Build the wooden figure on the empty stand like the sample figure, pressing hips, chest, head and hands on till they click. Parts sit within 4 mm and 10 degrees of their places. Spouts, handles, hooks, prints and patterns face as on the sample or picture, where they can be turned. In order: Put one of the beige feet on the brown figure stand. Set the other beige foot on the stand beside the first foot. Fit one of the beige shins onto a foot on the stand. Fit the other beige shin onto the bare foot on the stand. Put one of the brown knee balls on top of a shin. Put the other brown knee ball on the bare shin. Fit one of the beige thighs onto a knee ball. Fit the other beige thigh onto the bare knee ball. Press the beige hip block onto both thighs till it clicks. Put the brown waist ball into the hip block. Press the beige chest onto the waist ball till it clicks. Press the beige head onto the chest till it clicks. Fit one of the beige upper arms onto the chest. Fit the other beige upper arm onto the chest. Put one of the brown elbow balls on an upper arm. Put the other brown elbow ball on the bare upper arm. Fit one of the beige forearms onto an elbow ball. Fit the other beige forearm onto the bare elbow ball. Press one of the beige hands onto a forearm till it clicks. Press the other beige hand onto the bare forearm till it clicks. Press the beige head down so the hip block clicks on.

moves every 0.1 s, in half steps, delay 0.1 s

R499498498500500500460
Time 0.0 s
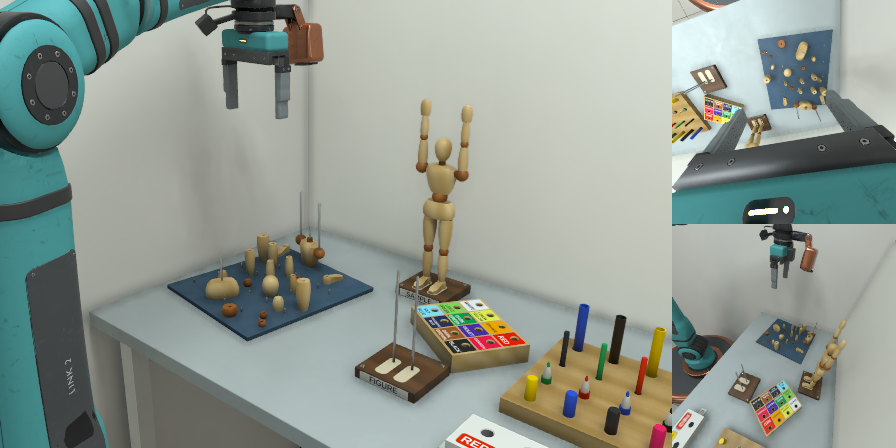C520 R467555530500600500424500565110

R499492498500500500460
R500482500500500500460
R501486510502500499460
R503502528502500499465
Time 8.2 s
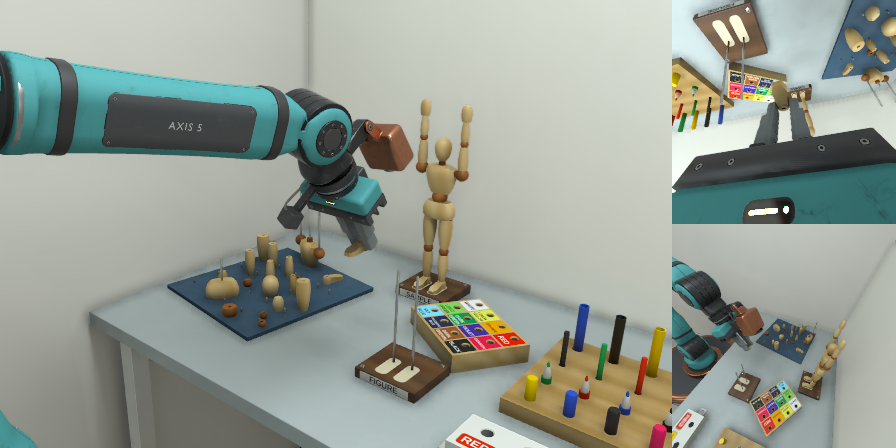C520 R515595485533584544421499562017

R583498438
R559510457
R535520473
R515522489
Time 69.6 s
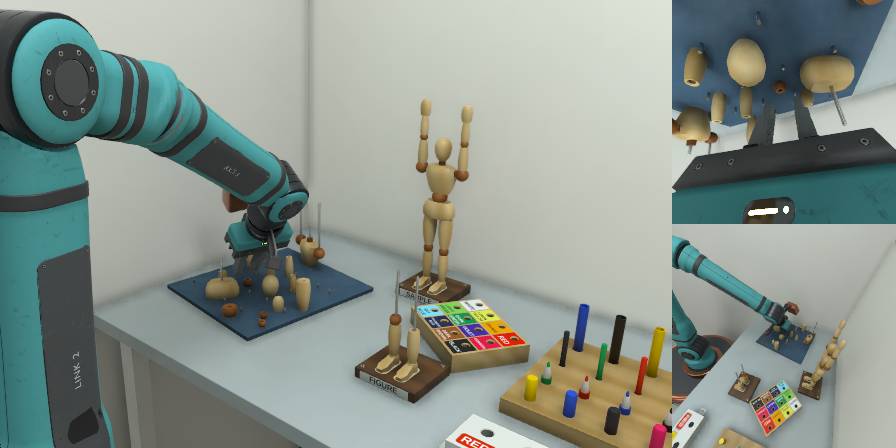C520 R458634549468582547417500444027

R501528497
R501526497
R501520497
R499512498
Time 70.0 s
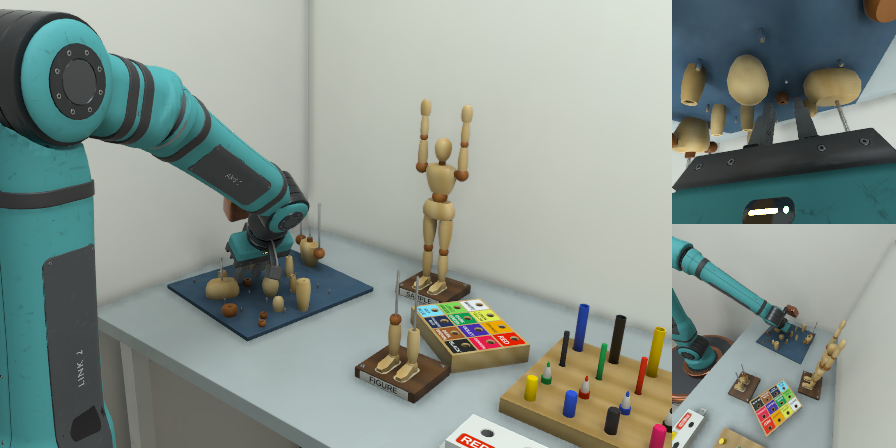C520 R458639549468582548417500444027

hold
R499500498
hold
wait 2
R499498498500500500473
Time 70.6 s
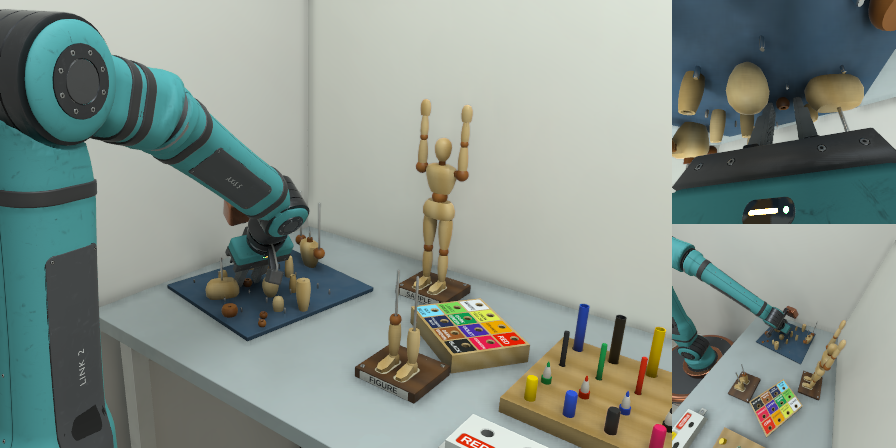C520 R458641549468582547417500444027

hold
hold
hold
R499496498
R499482498
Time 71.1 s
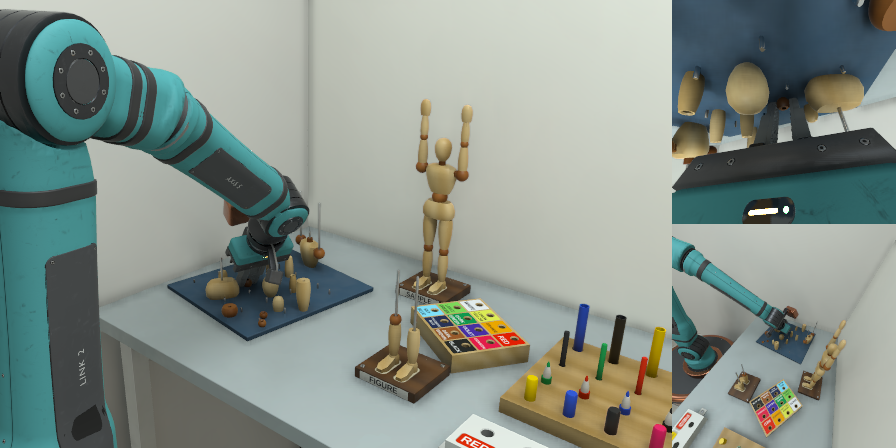C520 R458641549468582547417500444017

R503464495
R515440482
R532426464
R551422445501498502500
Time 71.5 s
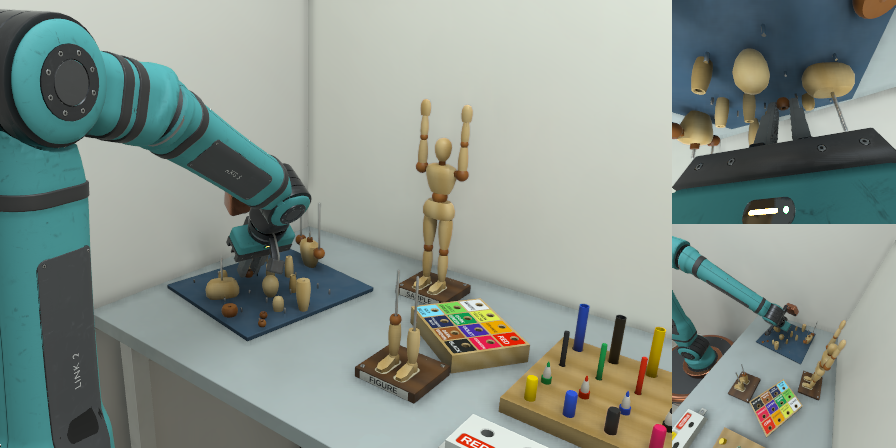C520 R460634547468582547417500444017

R565428431
R573436423500498500500
R578444419
R579448416
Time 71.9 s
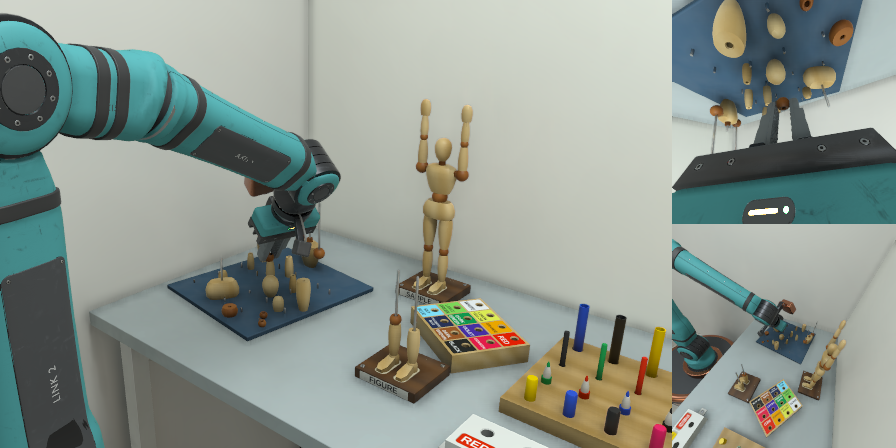C520 R472620534467581548418500443017

R581454416
R581456414
R582458413
R582458413
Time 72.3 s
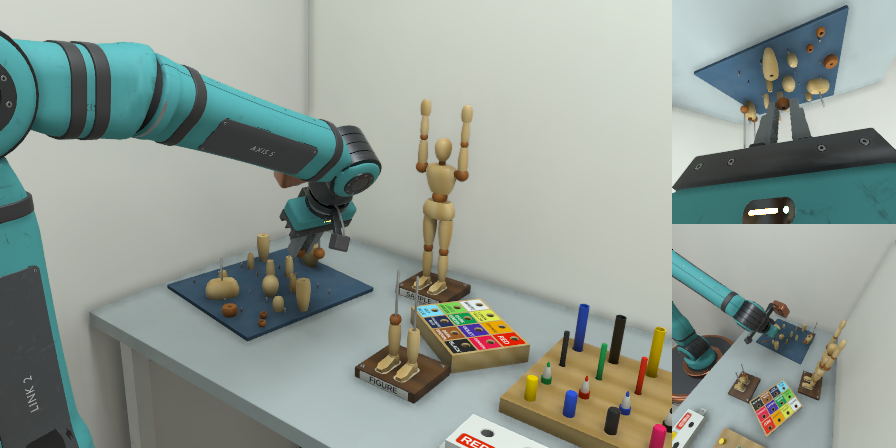C520 R487612519467581548418500443017

R581458414499498498500
R581460414
R582460413
R582462413498498501500
